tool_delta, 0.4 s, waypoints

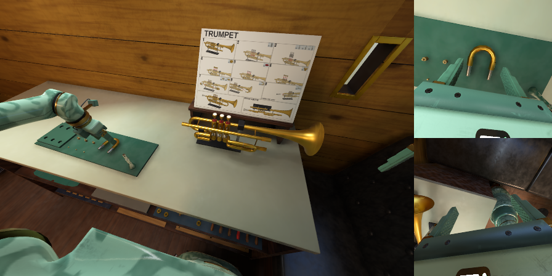R 423 285 110, 0 100 -1, 26 -1 -97, 110. L -441 467 413, 7 98 17, 93 -1 -36, 78. Base. Head 15 48. Camera 525, 0 74 67, 100 0 0

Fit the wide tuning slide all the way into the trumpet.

R500500500 L496497533501500503500 B500500500 E499500
